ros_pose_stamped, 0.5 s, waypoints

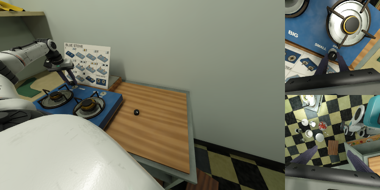R 220 -381 211, 0 0 -100, 0 100 0, 128. L 247 814 132, 8 13 -99, -85 52 0, 34. Base. Head 40 41. Camera 134 54 518, 57 48 -66, 64 -76 0
right_pose: {position: {x: 0.2203, y: -0.3807, z: 0.2108}, orientation: {x: 0.000, y: -1.000, z: 0.000, w: 0.000}}
right_gripper: {position: 0.1280}
left_pose: {position: {x: 0.2468, y: 0.8142, z: 0.1323}, orientation: {x: -0.488, y: 0.870, z: 0.036, w: 0.064}}
left_gripper: {position: 0.0345}
base: {forward: 0.0000, left: 0.0000, turn_left: 0.000}
head: {pan: 0.700, tilt: 0.720}

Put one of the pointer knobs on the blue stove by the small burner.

left_pose: {position: {x: 0.2466, y: 0.8144, z: 0.1261}, orientation: {x: -0.488, y: 0.870, z: 0.036, w: 0.065}}
left_gripper: {position: 0.0245}
